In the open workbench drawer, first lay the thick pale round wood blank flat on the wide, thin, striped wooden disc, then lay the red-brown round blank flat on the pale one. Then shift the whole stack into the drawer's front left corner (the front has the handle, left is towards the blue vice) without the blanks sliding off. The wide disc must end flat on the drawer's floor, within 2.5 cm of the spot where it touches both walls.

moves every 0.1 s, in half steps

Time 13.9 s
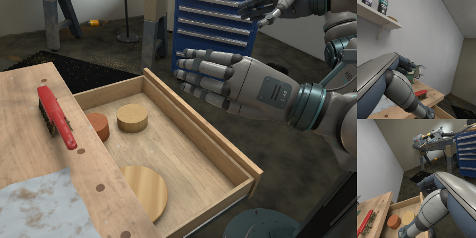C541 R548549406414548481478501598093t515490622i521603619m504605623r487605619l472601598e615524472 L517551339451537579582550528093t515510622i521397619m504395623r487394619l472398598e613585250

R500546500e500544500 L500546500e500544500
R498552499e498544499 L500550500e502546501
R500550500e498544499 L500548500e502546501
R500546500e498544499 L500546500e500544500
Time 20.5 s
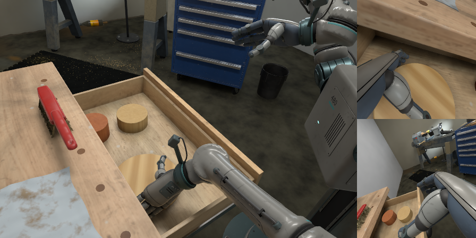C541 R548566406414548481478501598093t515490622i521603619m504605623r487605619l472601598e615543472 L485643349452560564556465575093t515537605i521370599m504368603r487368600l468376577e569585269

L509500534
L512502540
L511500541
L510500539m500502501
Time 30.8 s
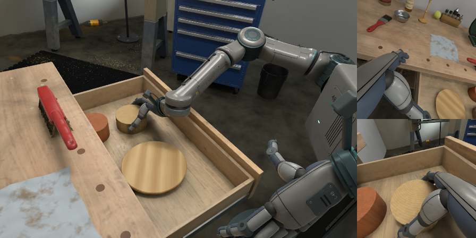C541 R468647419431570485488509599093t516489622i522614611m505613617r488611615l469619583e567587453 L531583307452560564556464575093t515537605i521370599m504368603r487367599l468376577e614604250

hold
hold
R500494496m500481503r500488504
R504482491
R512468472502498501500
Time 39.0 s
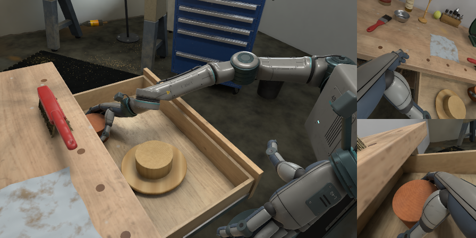C541 R439646402442564450441509580093t515481617i521617611m504609621r488610617l472602598e562600436 L531583307452560564556464575093t515537605i521370599m504368603r487367599l468376577e614604250

Rt500504502r500493502
Rt500504502
Rt500504502r500502499
Rt500503502m500501500l500504498
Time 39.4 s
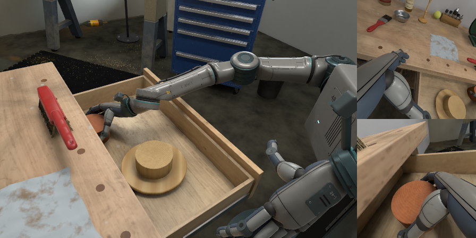C541 R439646402442564450441509580093t515486619i521617611m504611619r488605619l472599600e562600436 L531583307452560564556464575093t515537605i521370599m504368603r487367599l468376577e614604250

Rt500504502
Rr500503499
Rt500504501
Rt500506501i500497502m500497501r501500500l500502498
Rr500499501
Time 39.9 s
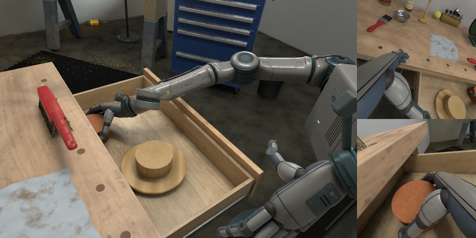C541 R439646402442564450441509580093t515490621i521616611m504611619r488610617l471603597e562600436 L531583307452560564556464575093t515537605i521370599m504368603r487367599l468376577e614604250

hold
Ri500499500
hold
Rt500502500
Rr500500499
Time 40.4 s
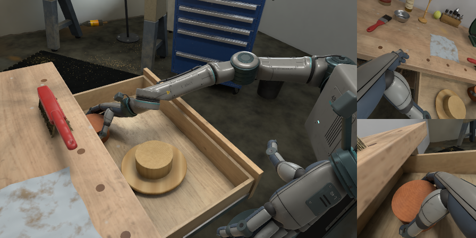C541 R439646402442564450441509580093t515495622i521614612m504609620r487609618l471605596e562600436 L531583307452560564556464575093t515537605i521370599m504368603r487367599l468376577e614604250

Rt500503501i500499501
Rt500504501m500499500
Rt500505501i500498501
Rt500506501i500497501m500497501l500499500
Rt500507501r500501500
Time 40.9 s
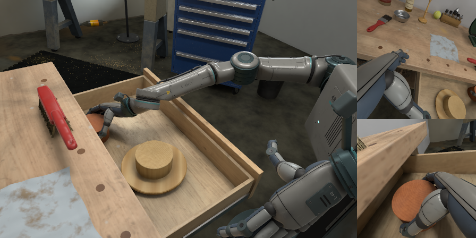C541 R439646402442564450441509580093t515497623i521613613m504609620r487609617l471605596e562600436 L531583307452560564556464575093t515537605i521370599m504368603r487367599l468376577e614604250

Rt500507501i500497501m500496501
Rt500509501i500497501m500495501
Rt500510501r500498501l500500501
Rt500511501i500496502r500497501
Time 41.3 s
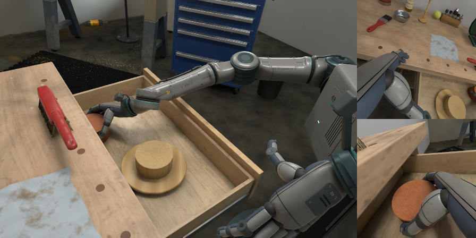C541 R439646402442564450441509580093t515498623i521611613m504609620r487609617l471604596e562600436 L531583307452560564556464575093t515537605i521370599m504368603r487367599l468376577e614604250

Rt500516501i500492504m500490503
Rt500517501i500491504r500498501l500498501
Rt500519501i500490504m500489503l500497502
Rt501522501l500498501
Rt501524500r500498501l501500500
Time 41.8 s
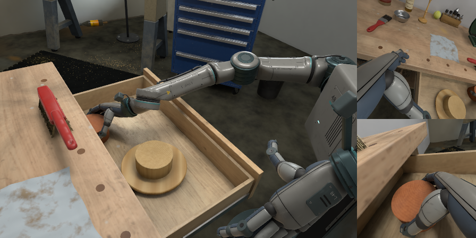C541 R439646402442564450441509580093t515498623i521609615m504607622r487607618l472602598e562600436 L531583307452560564556464575093t515537605i521370599m504368603r487367599l468376577e614604250

Rt501525500i500491503
Rt501526500i500490504m500490502r500497501
Rt501528500m500489502l500499500
Rt501529500i499489504r500497501
Rt501531499i499488504m499489502l499500500
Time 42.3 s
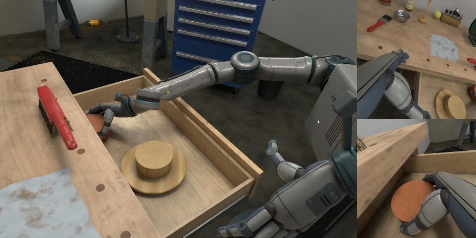C541 R439646402442564450441509580093t515498623i521610615m504607622r487606619l472602598e562600436 L531583307452560564556464575093t515537605i521370599m504368603r487367599l468376577e614604250

hold
Rt502533498i500487504m499488502l500502499
Rt502535498i500486504r500497501
hold
Rt502537497i500485504m500487502r501496501
Rt502539497
Rt502540496m500486502r501492502l500499500
Rt501541496i499484505
Rt501543495m499485502r500493502
hold
Rt502545494i500482505
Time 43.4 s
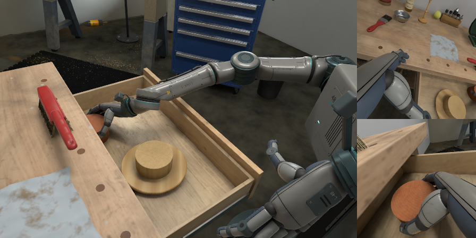C541 R439646402442564450441509580093t516498623i521610615m504607622r487605619l472602597e562600436 L531583307452560564556464575093t515537605i521370599m504368603r487367599l468376577e614604250

Rt502546494m500484502
Rt502547493i500481505
Rt501549492i500480505l500500501
hold
R503492499t502551491i500480505m500483502r501492502
R510480498
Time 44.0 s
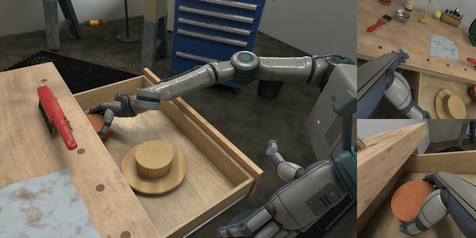C541 R439646402442564450441509580093t515499623i521609615m504607622r487606619l472602598e562600436 L531583307452560564556464575093t515537605i521370599m504368603r487367599l468376577e614604250

R526466494l500498501
R550454490
R567450485500502500500e520456567
R575448475500504500500e520456556
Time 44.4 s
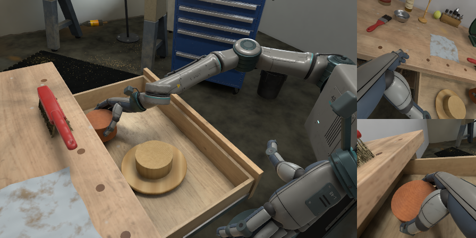C541 R448638400442564451442509581093t515499624i521609615m504607622r487606619l472600599e564592448 L531583307452560564556464575093t515537605i521370599m504368603r487367599l468376577e614604250

R576446465500504500500t502550491r501493502l500501499e518458540
R573446459e515454526
R573450455500502500500
R572456448500504500500
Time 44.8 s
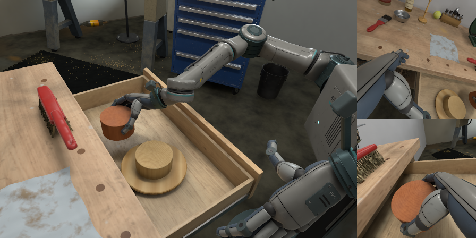C541 R464627392440564452444509582093t514498623i521609615m504607622r487605619l472601598e568583454 L531583307452560564556464575093t515537605i521370599m504368603r487367599l468376577e614604250

R574468442500504500500
R574478438500504500500
R571488439
R569496440500502500500i500482505m500484502r501492503l500501500
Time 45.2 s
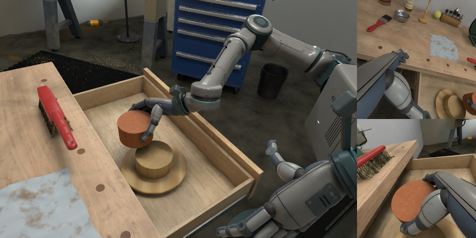C541 R480623379439564454447509584093t514499623i521609615m504607622r487606619l472601598e568575451 L531583307452560564556464575093t515537605i521370599m504368603r487367599l468376577e614604250

R558500449500502500500
R546502458r501490503e496490479
R534502471r501488503l500499501e494500482
R524500480e496498488
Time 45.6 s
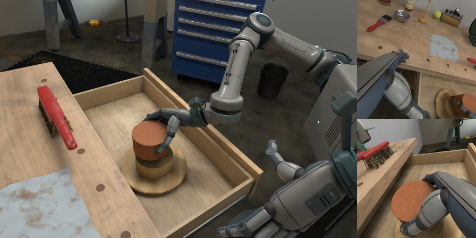C541 R490623370438564455448509585093t515498623i521609615m504606622r487605619l472602598e567573446 L531583307452560564556464575093t515537605i521370599m504368603r487367599l468376577e614604250

R511500489t503551492l500498501
hold
hold
R502498501
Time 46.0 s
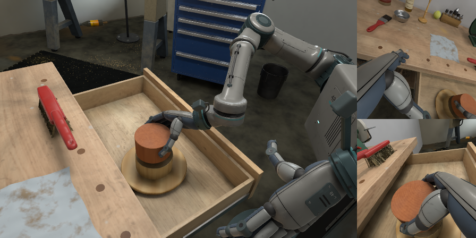C541 R492624369438564455447509585093t515498624i521609615m504606622r487605619l472600599e567572445 L531583307452560564556464575093t515537605i521370599m504368603r487367599l468376577e614604250

Ri500482504l500501499
R504504502
R504512502
R506518502
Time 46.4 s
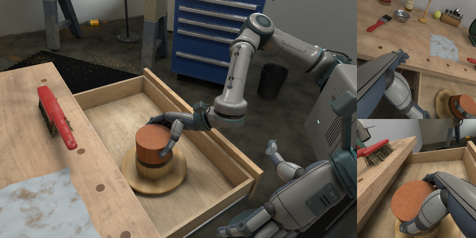C541 R492625369438564455447509585093t516499624i520609615m504607622r487605619l472601598e567573446 L531583307452560564556464575093t515537605i521370599m504368603r487367599l468376577e614604250

R504518502
R502516501
R501512498t500542495i500486504m500487501r501491503l500501500
Rt499516501i500495502m500495501r501497501
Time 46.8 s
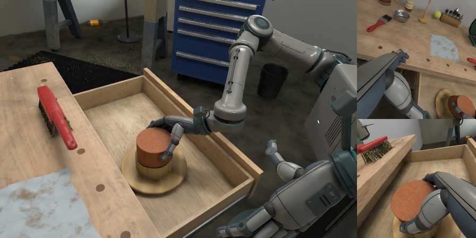C541 R493628369438564455447509585093t516499624i521609615m504607622r487606619l472602598e566574445 L531583307452560564556464575093t515537605i521370599m504368603r487367599l468376577e614604250

R502502501t500499500i500501500m500501500r500501500
R500500500t500497499i500503498m500503499r500502499l500503498
R500496500t500495498i500504496m500504497r500504498l500504497
Rt501486496i500513490m500512491r500516489l499514488
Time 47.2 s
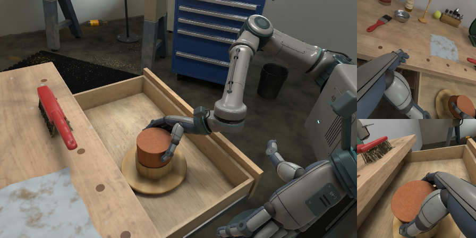C541 R493628369438564455447509585093t515494622i521613612m504611620r487609618l472605596e566574445 L531583307452560564556464575093t515537605i521370599m504368603r487367599l468376577e614604250

Rt501475488i500518485m500523481r500522484l497517484
Rt500473485i500515489m500520484
Rt498482487m500511490r501508493l498507492
Rt499491492m500503497r500505495l499504494
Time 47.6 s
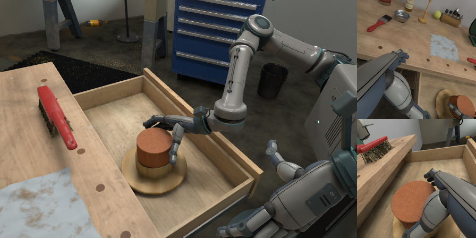C541 R493628369438564455447509585093t515465608i521630599m504632603r487629603l469621581e567574445 L531583307452560564556464575093t515537605i521370599m504368603r487367599l468376577e614604250

Rt499497496l499503495
Rt500498498r500503497
hold
R501492503l501500500
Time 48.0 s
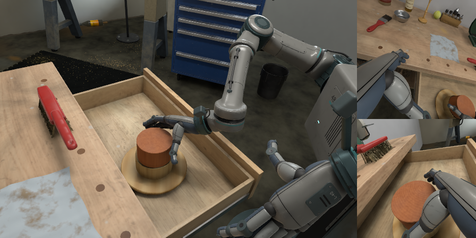C541 R493628369438564455447509585093t515463605i521630599m504632603r487632599l468624576e567574445 L531583307452560564556464575093t515537605i521370599m504368603r487367599l468376577e614604250

R502482505l501499502
R490474509
R472468510t500503501i501495504m500497503r500497503l501498503
R448468511503498499500t500509508i501487511m500488511r500488510l503492510
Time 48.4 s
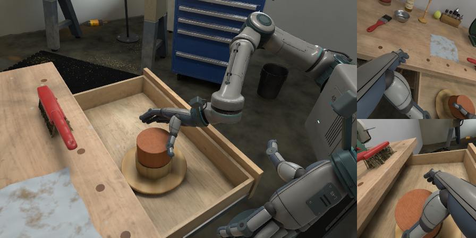C541 R489622371438564455447509584093t515464606i521628601m504630605r487631601l469622579e568572447 L531583307452560564556464575093t515537605i521370599m504368603r487367599l468376577e614604250

R426470512506494496500t500512510i500487511r500488510
R416480515510488496500t500512509i500488510m500487510r500488510l502492509
R412486517512484496500t500510505i500487508m500487508r500489508l501489509
R416500525515484495500t500511505i500487508m500487508r500489508l501489509e488530486
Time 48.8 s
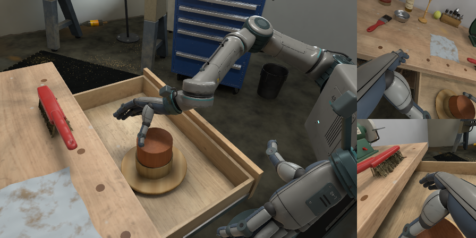C541 R473618374444569454441505581093t515477616i521614613m504616616r488617612l471612590e566574444 L531583307452560564556464575093t515537605i521370599m504368603r487367599l468376577e614604250

R419514533518482494500i500494503m500489506r500488507l500489508
R429532540518480494500i500495503m500496503r500494503l500495504
R439546546517480496500t500503501m500497502r500496502l500497502
R456560549517482496500t500505503m500499501
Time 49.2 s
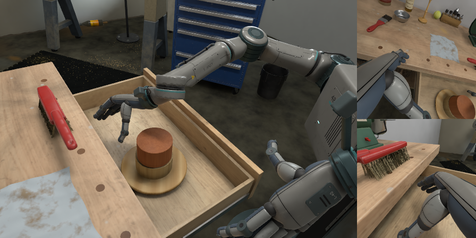C541 R457626383454578457429497570093t515486620i521605619m504606623r488607619l472602598e564582442 L531583307452560564556464575093t515537605i521370599m504368603r487367599l468376577e614604250

R468570550515484495500t500505500i500494502m500496501
R481572546513484495500t500499499i500499500m500499500
R487572542512486496500t500509501i500496501m500497500
R491566533507492499500t501523504i500490503m500494501
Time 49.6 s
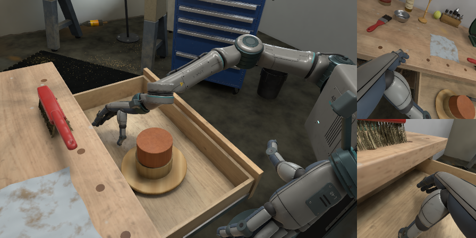C541 R453642393462583460421494562093t515492622i521601620m504603623r488606619l472602598e563589444 L531583307452560564556464575093t515537605i521370599m504368603r487367599l468376577e614604250

R493558521503496499500t501538502i499483504m500490502
R496542509t500493500i500505499m500503500
R498528499t500481498
R499514497
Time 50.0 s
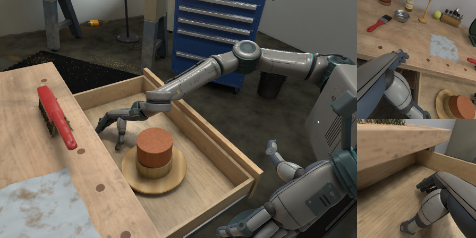C541 R452649395462584460421494561086t515500624i521599620m504602624r488606619l472602598e563594443 L531583307452560564556464575093t515537605i521370599m504368603r487367599l468376577e614604250

Rm500503499
R500502500t500497499
hold
hold
R505500498
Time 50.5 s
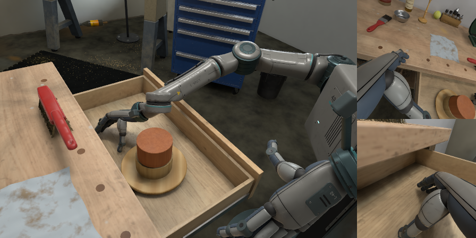C541 R452650395462583460421494561093t515490622i521604619m504605623r488606619l472602598e563595443 L531583307452560564556464575093t515537605i521370599m504368603r487367599l468376577e614604250

R509500493
R513500490
R514500488
R513500490
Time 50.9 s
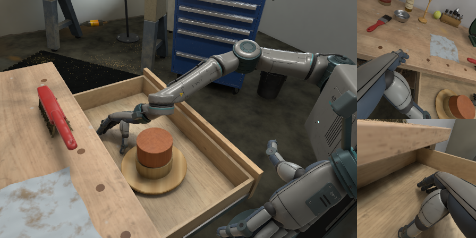C541 R454651393462584460421494561093t515490622i521604619m504605623r488606619l472602598e563594444 L531583307452560564556464575093t515537605i521370599m504368603r487367599l468376577e614604250

R512500492
R509500493
R509500493
R510500496
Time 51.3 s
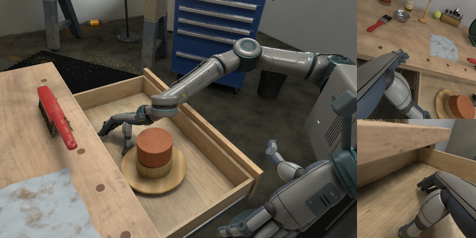C541 R457650391462583460421493561093t515492623i521604619m504605623r488606619l472602598e563593445 L531583307452560564556464575093t515537605i521370599m504368603r487367599l468376577e614604250

R511500494t500497499
R515500491e501504507
R521500487t499492498
R526502485t498490498
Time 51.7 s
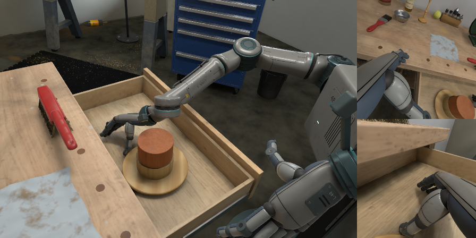C541 R459650390462583460421493561093t516496623i521604619m504605623r488606619l472602598e564593447 L531583307452560564556464575093t515537605i521370599m504368603r487367599l468376577e614604250

R528502486t498489497
R530500485t498490497
R533500483
R534500482t499492497
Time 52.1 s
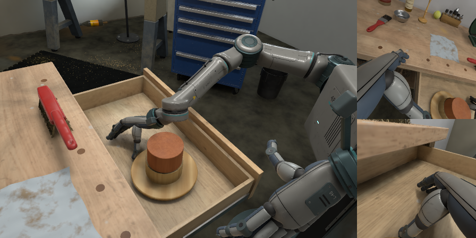C541 R465650387462583460421493561093t514490622i521604619m504605623r488606619l472602598e565591449 L531583307452560564556464575093t515537605i521370599m504368603r487367599l468376577e614604250

R534500482
R534500482
R533500483
R533500483
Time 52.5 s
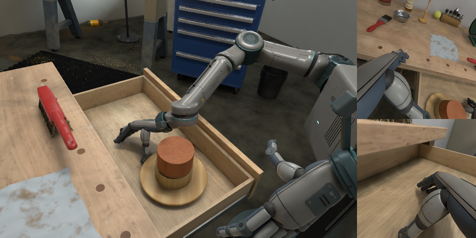C541 R472650384462583460421493561093t514489621i521604619m504605623r488606619l472602598e565589450 L531583307452560564556464575093t515537605i521370599m504368603r487367599l468376577e614604250

R533500483t500495499
R534500482t501495499
R533500483t501496499
R533500483
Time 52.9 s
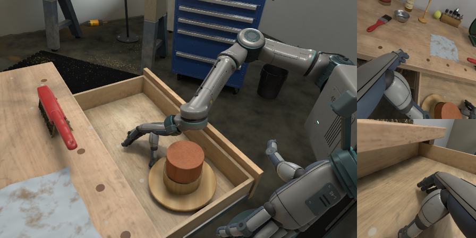C541 R479650381462583460421493561093t515489622i521604619m504605623r488606619l472602598e566587451 L531583307452560564556464575093t515537605i521370599m504368603r487367599l468376577e614604250

R530500486t500496498
R525500487e501498503
R522500488t500494498e501500503
R519500491t500493498
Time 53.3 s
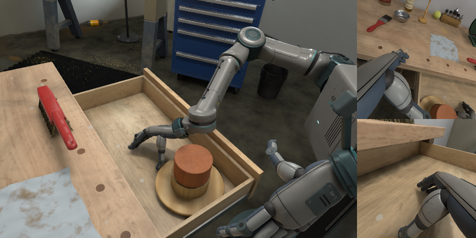C541 R484650378462584460421493561093t515490621i521604619m504605623r488606619l472602598e566586452 L531583307452560564556464575093t515537605i521370599m504368603r487367599l468376577e614604250

R516500492t500492498
R514500493t499492497
R513502490t499489496
R510502491t498486495
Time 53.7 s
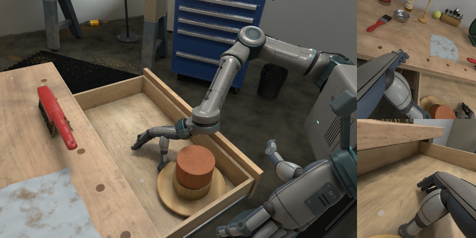C541 R486650378462583460421493561093t516495623i521604619m504605623r488606619l472602598e566585452 L531583307452560564556464575093t515537605i521370599m504368603r487367599l468376577e614604250

Rt498483494
hold
Rt497482494
hold
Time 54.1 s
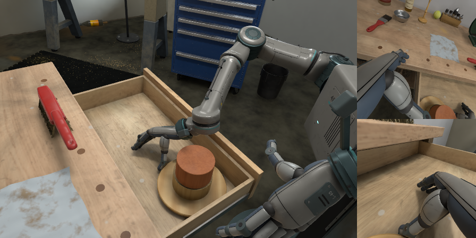C541 R486650377462583460421494561093t516494623i521604619m504605623r488606619l472602598e566585452 L531583307452560564556464575093t515537605i521370599m504368603r487367599l468376577e614604250

Rt495484494
Rt497484494
hold
Rt499483494
Rt496484494
Rt500483494
Rt497484494
Rt501484494
Rt497484494
Rt501484494
Rt496484494
Rt500483494
Rt496484494
Rt500483494
Rt496484494
Rt500484495
Rt495484494
Rt500484494
Rt498484494
Rt501484495
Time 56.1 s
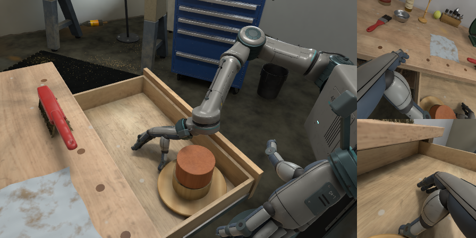C541 R486650377462584460421494561093t516494622i521604619m504605623r488606619l472602598e566585452 L531583307452560564556464575093t515537605i521370599m504368603r487367599l468376577e614604250

Rt496484495
R496502498t500484494
R485500505
R481488514t499486495
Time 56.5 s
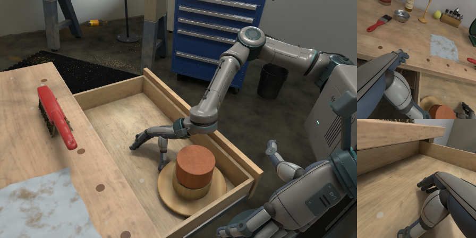C541 R484650378463584460421494561093t516484619i521604619m504605623r488606619l472602598e566586452 L531583307452560564556464575093t515537605i521370599m504368603r487367599l468376577e614604250

R483470525t501484494i500507496m500511493r500508495l500510493
R495444537t501482493i500523483m500520486r500523484l498519483
R512424544t500483487i500525481m500522484r500527480l496520480e527466544
R523412544t498490490r500517486l497513485
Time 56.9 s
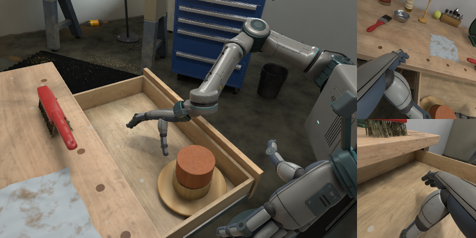C541 R485637386462583460421493561093t516465610i521626604m504625609r488629603l469621581e570580458 L531583307452560564556464575093t515537605i521370599m504368603r487367599l468376577e614604250

R529408545t497494492i500508492m500509492
R531408541t497500497r500501498
R531408541t499500499m500503497
R528420536t501500499
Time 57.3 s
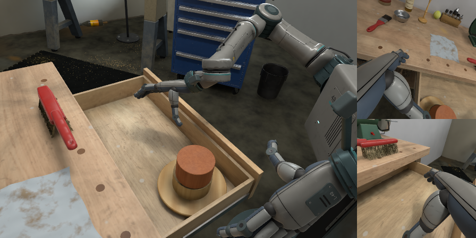C541 R492617395462583460421493561093t513463605i521631599m504632603r487632600l468624577e580571468 L531583307452560564556464575093t515537605i521370599m504368603r487367599l468376577e614604250

R524432530e534480527
R517450522
R509470515
R504484506
